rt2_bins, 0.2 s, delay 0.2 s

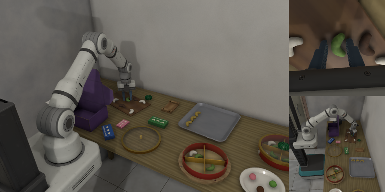R 685 106 21, 0 1 -100, 61 -79 0, 32. Base. Camera -420 -696 835, 74 45 -51, 50 -87 -4

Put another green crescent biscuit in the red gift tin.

0 128 128 128 128 128 128 190 128 128 128
